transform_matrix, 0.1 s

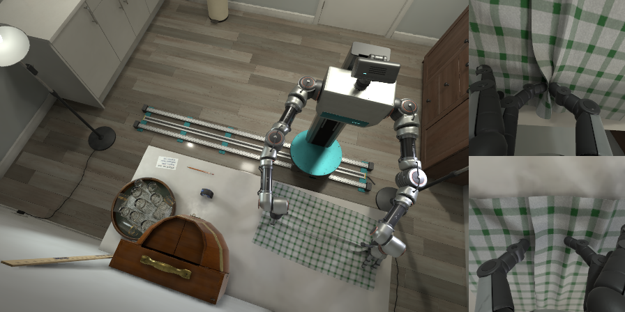R 745 -236 800, 0 0 -100, -100 0 0, 53, tips 0 -37 145, 23 103 129, 0 34 146, -23 99 132. L 778 287 802, 2 0 -100, -100 0 -2, 0, tips 0 11 143, 23 -87 142, 0 -7 143, -23 -78 145. Base. Camera 1069 -324 2272, -37 -15 -92, -31 95 -3
right matrix: -0.001 -1.000 0.000 0.745 -1.000 0.001 0.001 -0.236 -0.001 0.000 -1.000 0.800; gripper: 0.053; thumb: 0.000 -0.037 0.145; index: 0.023 0.103 0.129; middle: 0.000 0.034 0.146; ring: -0.023 0.099 0.132
left matrix: -0.002 -1.000 0.020 0.778 -1.000 0.002 -0.003 0.287 0.003 -0.020 -1.000 0.802; gripper: 0.000; thumb: 0.000 0.011 0.143; index: 0.023 -0.087 0.142; middle: 0.000 -0.007 0.143; ring: -0.023 -0.078 0.145
base: 0.000 0.000 0.000

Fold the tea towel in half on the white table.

right matrix: -0.001 -1.000 0.000 0.745 -1.000 0.001 0.002 -0.236 -0.002 0.000 -1.000 0.800; gripper: 0.054; middle: 0.000 0.035 0.146; ring: -0.023 0.103 0.129
left matrix: -0.002 -1.000 0.020 0.779 -1.000 0.002 -0.003 0.287 0.003 -0.020 -1.000 0.802; thumb: 0.000 0.006 0.140; index: 0.023 -0.094 0.137; middle: 0.000 0.002 0.138; ring: -0.023 -0.088 0.139
